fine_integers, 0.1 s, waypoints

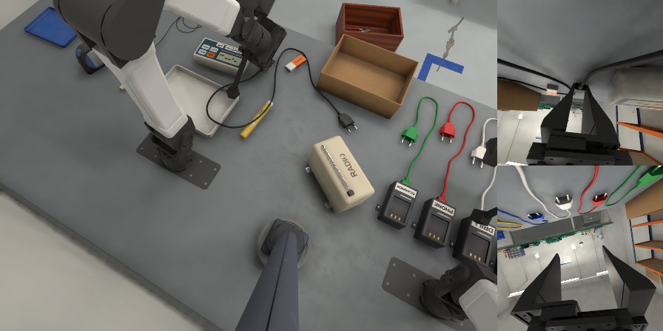R 356 -299 109, 92 12 -38, -11 99 4, 75. L 394 253 14, 62 -12 -77, 21 98 1, 19. Camera -102 19 590, 35 20 -91, 49 -87 0
35589,-29880,10914,-810,19610,1154,7500,39383,25323,1443,2604,24447,-791,1884

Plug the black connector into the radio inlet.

35589,-29879,10913,-810,19610,1154,7500,39504,23016,5323,4699,24082,-1679,885
